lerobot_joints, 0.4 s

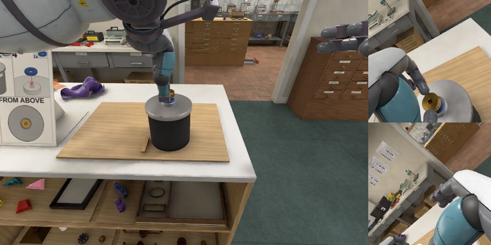R joints 76 29 12 136 76 -90 94, 590 -158 1200, 8 98 -18, 99 -10 -10, 119, tips 21 -14 152, 30 130 154, 6 130 155. L joints 146 51 -87 128 -105 99 -88, 639 154 1055, 0 -1 -100, -95 -31 0, 17, tips 24 -31 134, 26 -82 136, 9 -55 79. Torso joints 289. Camera 261 20 1254, 79 18 -58, 22 -98 0
{"right_j1.pos": 75.9, "right_j2.pos": 28.7, "right_j3.pos": 11.8, "right_j4.pos": 136.0, "right_j5.pos": 76.0, "right_j6.pos": -89.8, "right_j7.pos": 94.1, "right_grip.pos": 100, "right_thumb_x.pos": 21.3, "right_thumb_y.pos": -13.6, "right_thumb_z.pos": 151.9, "right_index_x.pos": 30.0, "right_index_y.pos": 129.6, "right_index_z.pos": 153.6, "right_middle_x.pos": 5.7, "right_middle_y.pos": 130.2, "right_middle_z.pos": 154.5, "left_j1.pos": 146.3, "left_j2.pos": 51.3, "left_j3.pos": -87.1, "left_j4.pos": 128.3, "left_j5.pos": -105.3, "left_j6.pos": 98.7, "left_j7.pos": -88.1, "left_grip.pos": 15, "left_thumb_x.pos": 24.3, "left_thumb_y.pos": -31.0, "left_thumb_z.pos": 133.7, "left_index_x.pos": 25.9, "left_index_y.pos": -82.1, "left_index_z.pos": 135.7, "left_middle_x.pos": 8.7, "left_middle_y.pos": -55.5, "left_middle_z.pos": 79.1, "t1.pos": 288.9}

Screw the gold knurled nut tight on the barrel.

{"right_j1.pos": 75.9, "right_j2.pos": 28.7, "right_j3.pos": 11.8, "right_j4.pos": 136.0, "right_j5.pos": 76.0, "right_j6.pos": -89.7, "right_j7.pos": 94.1, "right_grip.pos": 100, "right_thumb_x.pos": 21.2, "right_thumb_y.pos": -13.5, "right_thumb_z.pos": 151.9, "right_index_x.pos": 30.0, "right_index_y.pos": 129.5, "right_index_z.pos": 153.6, "right_middle_x.pos": 5.7, "right_middle_y.pos": 130.2, "right_middle_z.pos": 154.5, "left_j1.pos": 148.5, "left_j2.pos": 48.2, "left_j3.pos": -88.2, "left_j4.pos": 128.1, "left_j5.pos": -102.6, "left_j6.pos": 105.4, "left_j7.pos": -77.2, "left_grip.pos": 17, "left_thumb_x.pos": 24.3, "left_thumb_y.pos": -29.8, "left_thumb_z.pos": 133.7, "left_index_x.pos": 24.9, "left_index_y.pos": -86.7, "left_index_z.pos": 135.7, "left_middle_x.pos": 8.8, "left_middle_y.pos": -53.8, "left_middle_z.pos": 88.1, "t1.pos": 289.4}
